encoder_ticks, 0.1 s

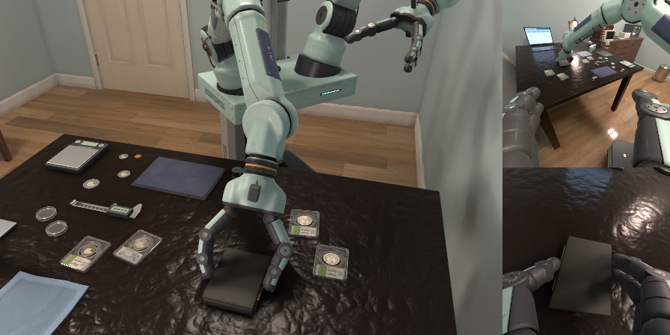R joints 4 52 -22 68 139 -33 -23, 825 -558 28, 45 -48 -75, -64 -76 11, 88, tips 0 -56 177, 15 53 178, -15 56 178. L joints -8 12 -9 124 49 64 -48, 502 24 249, 17 -91 -38, -97 -23 12, 152, tips 0 92 177, 15 -91 178, -15 -91 178. Torso joints 358. Camera 1291 -774 590, -74 39 -55, 47 88 -1
2096,2635,1803,2817,3626,1677,1783,88,0,-56,177,15,53,178,-15,56,178,1954,2183,1948,3461,2605,2775,1502,152,0,92,177,15,-91,178,-15,-91,178,358

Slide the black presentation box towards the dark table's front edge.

2095,2635,1803,2817,3626,1678,1783,78,0,-50,177,15,45,177,-15,46,177,1954,2183,1948,3461,2605,2775,1501,152,0,92,177,15,-91,178,-15,-91,178,358
